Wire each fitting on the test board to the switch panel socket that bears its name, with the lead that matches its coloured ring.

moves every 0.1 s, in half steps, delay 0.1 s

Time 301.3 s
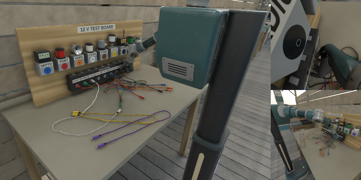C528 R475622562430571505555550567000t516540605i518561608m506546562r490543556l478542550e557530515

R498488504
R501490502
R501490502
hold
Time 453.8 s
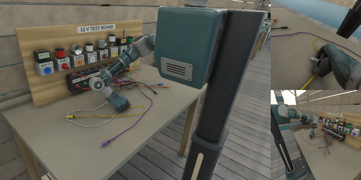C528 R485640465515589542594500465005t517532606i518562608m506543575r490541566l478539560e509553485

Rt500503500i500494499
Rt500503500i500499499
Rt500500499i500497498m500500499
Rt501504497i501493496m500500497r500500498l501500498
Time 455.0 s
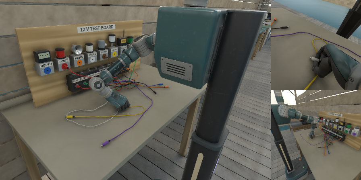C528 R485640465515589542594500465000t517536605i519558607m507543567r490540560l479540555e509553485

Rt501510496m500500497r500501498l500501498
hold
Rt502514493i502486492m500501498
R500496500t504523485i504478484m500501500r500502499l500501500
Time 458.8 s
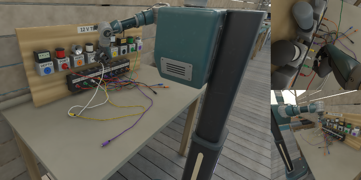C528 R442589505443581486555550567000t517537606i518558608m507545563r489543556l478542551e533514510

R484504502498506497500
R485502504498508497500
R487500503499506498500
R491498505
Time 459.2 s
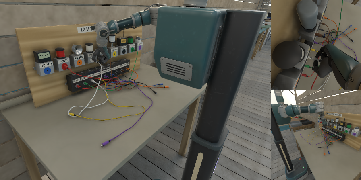C528 R439590506444582488559550563000t517537606i518558608m507545563r489543556l478542551e529515508

R494498505
R492496503
R494498502
R496498501500502500500
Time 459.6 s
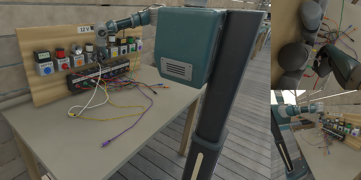C528 R437589507444582488559550563000t517537606i518558608m507545563r489543556l478542551e527515507

R498496501501504502500
R500494503504504502500
R499492506505506503500
R499492506
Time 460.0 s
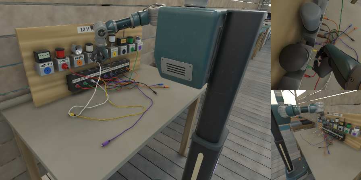C528 R437589508443581490560550562000t517538606i518558608m507545563r489543556l478542551e527515507

R498494504501504502500
hold
hold
hold
R498496504501498502500
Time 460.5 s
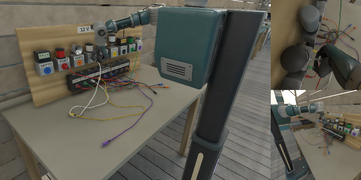C528 R437588508442581492561550561000t516538606i518558608m507545563r489543556l478542551e527515507

R495494507502496503500
R493494508
R490494510
R489494509
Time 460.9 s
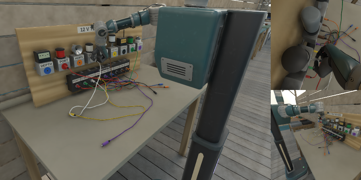C528 R437588509441580492560550563000t515538606i518558608m507545563r489543556l478542551e527515507

R487492510
R486492511
R484492512
hold
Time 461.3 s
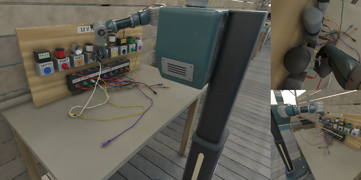C528 R436588510441581492560550563000t513538605i518558608m507545563r489543556l478542551e526515507

hold
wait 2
R495494504
R499496498
R503498495
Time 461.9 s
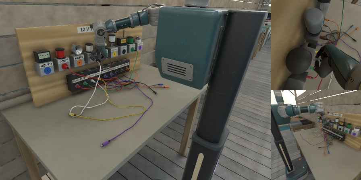C528 R435588510441580492560550563000t513538605i518558608m507545563r489543556l478542551e526515506

R505498493
R505498493
hold
hold
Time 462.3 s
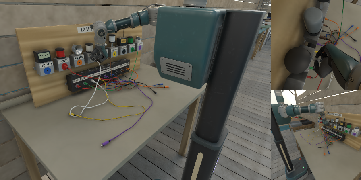C528 R435588510441580492559550563000t515538606i519558608m507545563r489543556l478542551e527515507

Rt503516490i503483490
Rt499500500i500499500
Rt500499500i500501500
Rt500499499i499501499
Rt500499499i500501499
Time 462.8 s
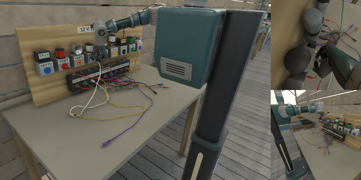C528 R436588510441580492559550563001t515536606i519559609m507545563r489543556l478542551e527515507

Rt500498499i500502499
Rt501492500i499507499m500499504r500500503l500499501
Rt502493501m500499506r500499504l501498505
R500498497t502496501i499503500m500500506r500498507l500499504
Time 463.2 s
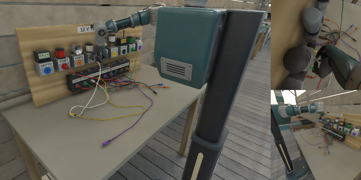C528 R436588509441580492559550563009t515531605i518565607m507544565r490542558l478541552e527515507

Rm500500506
R511488494t501498500i500501500m500500505r500501503l500500502
R531472491m500499504r500500502
R554460475502504499500t500498500r500500502l501500502
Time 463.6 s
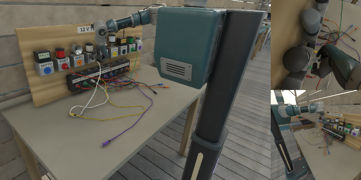C528 R437587509441580492559550563013t517528606i517567607m507544572r490541563l478540556e528514507

R574460452502512499500r500499502l501500502
R573468437503524498500e525470506
R560480440503540495500
R546492446504552492500l500500501
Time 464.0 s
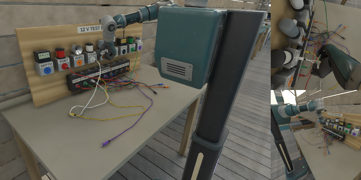C528 R450580502440580498565549558014t517526606i517568607m507543574r490540566l478540558e536508511

R542500454504556492500
R544504463504556492500
R550508470503554490500l501499501
R552512479503554490500
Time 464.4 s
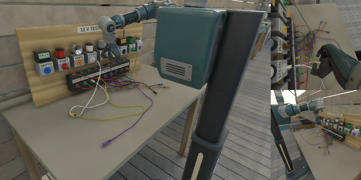C528 R462579493450583525586543526014t517526606i517568607m507543574r490540566l478540559e531507508

R550518489503554490500
R546522497501556492500
R545526505498556491500
R544528511498554491500e507518505
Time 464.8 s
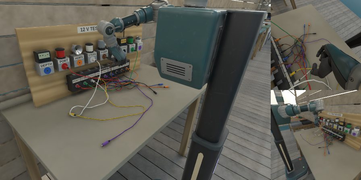C528 R473583493470585543592538490014t517526606i517568607m507543574r490540566l479539560e529510508

R542528515498554491500
R540528515498554491500
R541530516498554491500
R540530519497554492500
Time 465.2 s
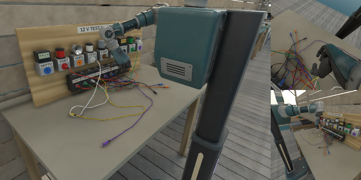C528 R482589497494587549583532454014t517526606i517568607m507543574r490540566l479539560e532514509

R540528519495554494500
R540528519495554494500
R540528519495554494500
R540528519493554495500
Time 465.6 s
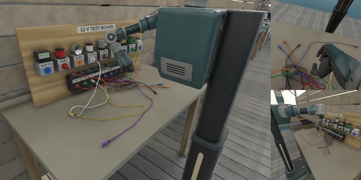C528 R492596501518588544560526424014t517526606i517568607m507543574r490540566l479539560e538519512

R540528522493554495500
R543528522492554496500
R543528522493554498500
R543528522493554498500
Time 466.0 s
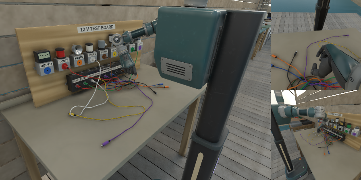C528 R502602505536589529526520406014t517526606i517568607m507543574r490540566l479539560e547524514

R543530522492554499500
R543530522492554499500e557514504
R544530524492552499500e557512501
R543530522493552501500e554514501
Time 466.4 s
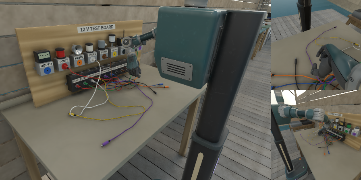C528 R511609510544589507487514402014t517526606i517568607m507543574r490540566l479539560e559528516

R545534521491554502500
R545536521492554503500
R543536522492554503500
R542536521494554505500
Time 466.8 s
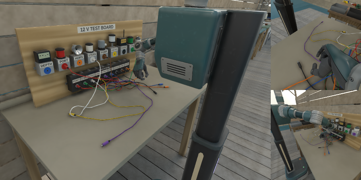C528 R520616514541590485450508414014t517526606i517568607m507543574r490540566l479539560e571531516

R540538519494554505500
R539538517494552505500
R538536516494548505500
R530530512497540505500
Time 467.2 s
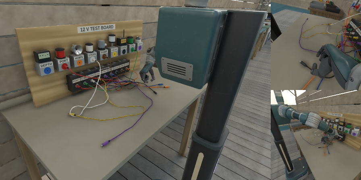C528 R528624518529589466421503439014t517526606i517568607m507543574r490540566l479539560e583534514

R522522508498530504500
R512512503500518503500
R506504498
R500500497
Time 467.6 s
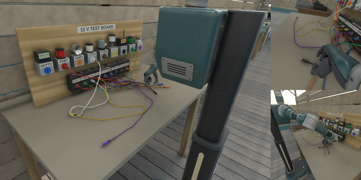C528 R532629520520589460411500455014t517526606i517568607m507543574r490540566l479539560e590536512

hold
hold
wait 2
R500496497
hold
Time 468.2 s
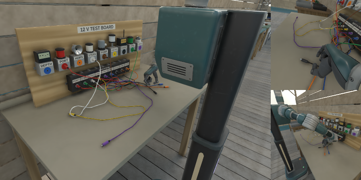C528 R532629520520590460411500455014t517526606i517568607m507543574r490540566l479539560e590536512

hold
hold
R506506485
R513512474
R518518465500502500500
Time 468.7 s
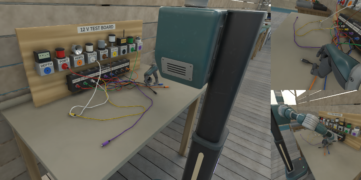C528 R533630518520590460411500455014t517526606i517568607m507543574r490540566l479539560e591536512

R519522462
R518528465
R515532470
R508532481
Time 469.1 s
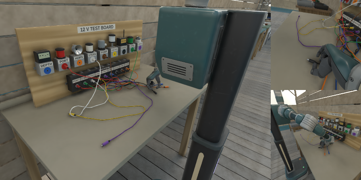C528 R537635512519590460410500456014t517526606i517568607m507543574r490540566l479539560e594536511

R503528490
R500522497
R500514497
R500508497
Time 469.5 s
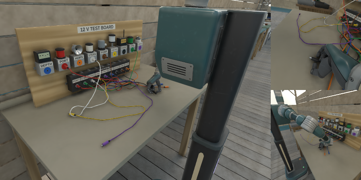C528 R537640510519589460410500456014t518527606i517568607m507543574r490540566l479539560e592539510

hold
Rt499504501i500496501
hold
Ri500496501
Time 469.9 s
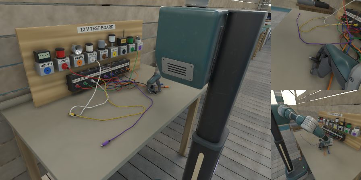C528 R537640510519590460410500456012t518527606i518566607m507543574r490540566l479539560e592539510

Rt499503501i500495501
hold
Rt499503500i501495500
Rt499503500i501495500
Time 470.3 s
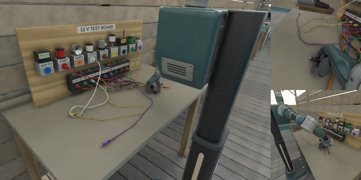C528 R537640510519590460410499456007t519530606i518562608m507543574r490540566l479539560e592539510

Ri501495500
Rt498503501i500496501
Rt498499500i499500500
Rt499503499i500497498m500500499r500500499l500500499
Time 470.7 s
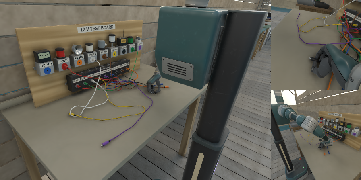C528 R537640510519590460410499456003t519532606i519557608m507543574r490540566l479539560e592539510

Rt500507497i501493496m500500497r500500497l500500497
Rt500510496i502491495l501500497
Ri502492496m500500497r500500497
Rt500509496i502491496m500500497r500500497l501501497
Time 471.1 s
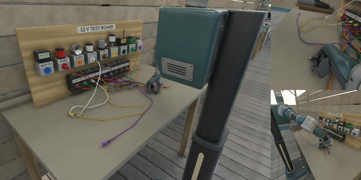C528 R537641510519590460410499456001t519534605i519557606m507543571r490540563l479539557e592539510

Rm500500497
Rt499509497m500500497r500500497l500500498
Rm500500497r500501497l500500498
hold
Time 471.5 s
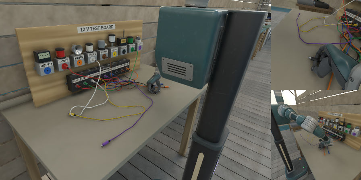C528 R537641510519590460410499456001t520535605i520557607m507543568r490540560l479540554e592539510

Ri500490495m500500497r500501498l500501498
hold
hold
Rt500509496i502491496m500501499r500501499l500501499
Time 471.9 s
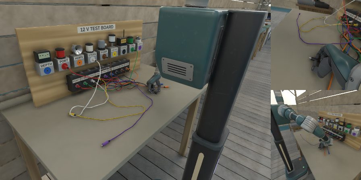C528 R537640510519590460410499456000t519535605i519557607m507543564r490541557l478540552e592539510

R502502496t501516491i503484491m500501500
R502496496t503526483i506476482r500501500l500501500
R502480496t503528480i506474479m500501500r500501500
R499454496502496499500r499501499
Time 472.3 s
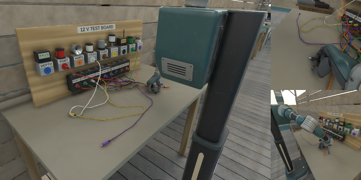C528 R537640510519590460410500456000t519535606i519556607m507544564r490542557l478542552e592539510

R499438496503484498500t503524483i506476482m500501498r499501498l500501498
R498440494503466495500t502520487i505479486m500501497r500501498
R495448497505452493500t502517490i504482489r500501498e474484513
R492454499505448493500t502520487i505480486m499500500r500501499e461486515
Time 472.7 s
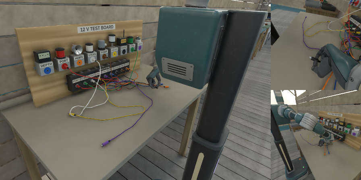C528 R537629510528590466419503441000t519536606i519556608m507546561r490543555l478543550e595534511

R490458500506446495500t503523484i506477483m500500501
R488460501508446497500r500500501
R488462504508448497500l501499501
R486464508508448497500t502519487i505480486
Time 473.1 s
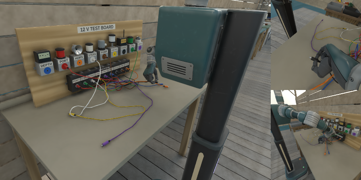C528 R535620512540590484448508415000t519536606i519556608m507546562r490544555l478543550e587531513

R482468509508448497500t501515491i503484490r500500499
R480470510509448498500t501514492i503485491r500500499
R481472512509448498500
R481474515507448499500
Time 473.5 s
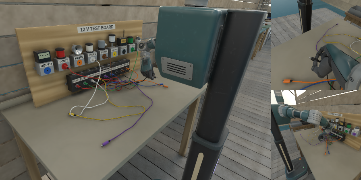C528 R532613515543590505483514402001t519535606i519556608m507546562r490543555l478542550e579530515

R480474516508448501500m500499501r500500501
R480476516510448503500e468486505
R481476518510448503500e472482504
R482474516507446502500e477482503
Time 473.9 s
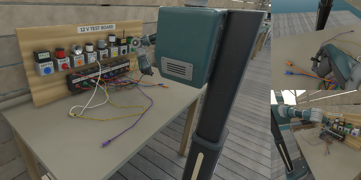C528 R527608520536589526521520404001t518535606i519556608m507545562r490543556l478542551e572527516

R484474518507448502500
R484476518507448505500
R482476519507448505500
R484476518507448505500
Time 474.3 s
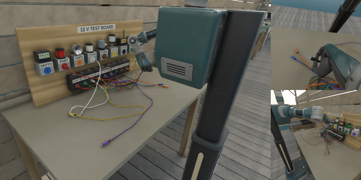C528 R523603525520589541555525420001t518535606i519556608m507545563r490543556l478542551e569524517

R484476518505448506500
R483474521505448506500
R483474521506448508500
R485476522505448509500
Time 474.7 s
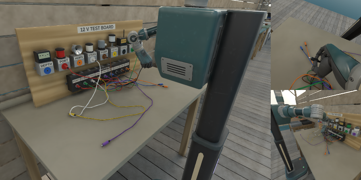C528 R518598530499588548579530447001t518535606i519556608m507545563r490543556l478542551e570521517

R485476522503448508500
R485474522502448506500
R483476524501448507500e528484496
R481478525502448509500
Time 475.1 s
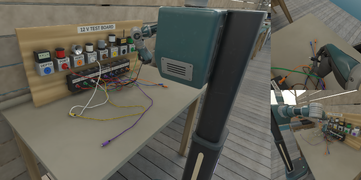C528 R514594535479586545591535476001t518535606i519556608m507545563r490543556l478542551e575518516

R480480526500448510500
R480482526499448508500
R478482527498448507500
R477484529498446507500
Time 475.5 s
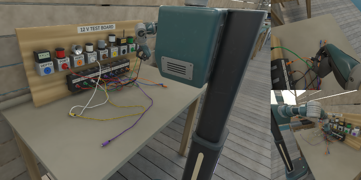C528 R508590541456585530590541515001t518535606i519556608m507545563r490543556l478542551e582516515

R475488530498446507500
R475490530498448507500t502517490i503484489
R474492528498448507500i503484490
R472496529495448507500t503518489i504483488
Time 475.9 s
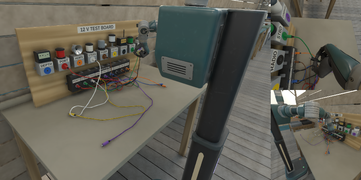C528 R502588547444583508576546547000t518535606i519556608m507545563r490543556l478542551e587516514

R463498534495454504500t503521486i504480486
R451502541497464502500t503524484i505478484
R448504541497476502500t504526481i506476481e445494511
R455506533t504529478i507474477
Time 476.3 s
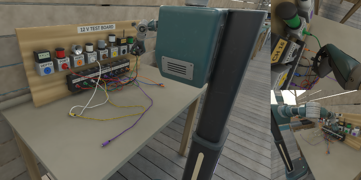C528 R493588555443581488557550565000t519535606i519556608m507545563r490543556l478542551e584517515

R472498522501498502500t504529477i507473476
R488498507
Rt503526481i506475480r500500499
Rt502522485i505477483m500501498r499501498l500501499
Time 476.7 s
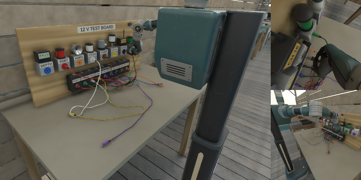C528 R488589559443581486555551567000t519536606i519556608m507545563r490543556l478542551e576516516

Rt502518488i504481487
Rt501514491i503485490
Rt501514492
Rm500500501r500500501
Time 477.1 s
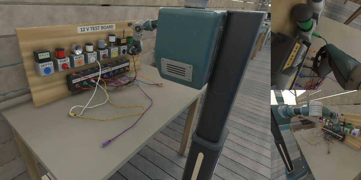C528 R488589559442581486555551566001t519535606i519556608m507546561r489544554l478543550e576516516

R500498497
R496500501
R488500504
R485500507500500497500
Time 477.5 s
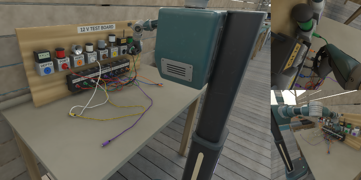C528 R488589559442581486555550566001t518535606i519556608m507546562r490544555l478543550e575516516

R485498507t502515491i502486491m500499501l500499501
R488498504
R491498505500502500500
R495496504
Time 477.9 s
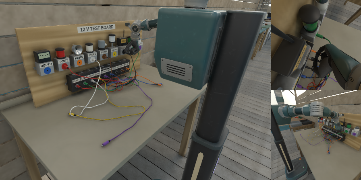C528 R484589561443581486556550566001t519535606i520556608m507545562r490544556l477542550e571516517

R495496504
R496496501
R496496501
R497496500501502502500
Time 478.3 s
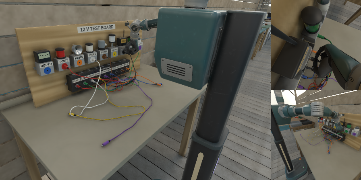C528 R483589562443581487556550566001t519535606i520556608m507545563r490544556l477542551e569516517

R497494500502504503500t503516491i502484490r500499500l501500500
R496492501504506505500t503520488i502481487
R497490502505506503500t504523485i504479484
Rt504525483i505477482
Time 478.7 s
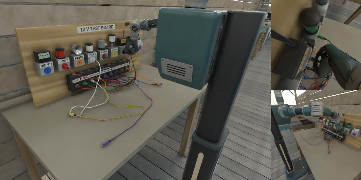C528 R483589563441580490557550565000t518535606i519556608m507545563r490543556l478542550e569517517

Rt505528480i506475479
Rt506530476i507473476
hold
hold
